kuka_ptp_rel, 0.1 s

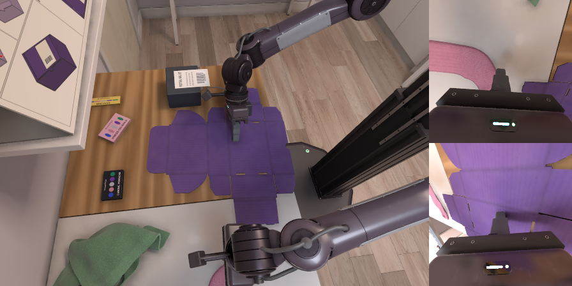R joints 8 -5 4 55 -47 -55 38, 430 -35 15, 1 51 -86, 0 -86 -51, 0. L joints 11 5 9 65 -12 -69 -3, 514 300 50, 13 -1 -99, -9 -100 0, 0. Torso joints 931. Base. Camera 569 315 668, -9 -46 -88, -99 13 4

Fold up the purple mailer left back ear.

R: PTP_REL {A1 0.03, A2 0.00, A3 0.00, A4 -0.05, A5 0.02, A6 0.01, A7 -0.01}
R: GRIP(0.5)
L: PTP_REL {A1 0.12, A2 -0.88, A3 -3.03, A4 0.16, A5 1.87, A6 -1.38, A7 1.36}
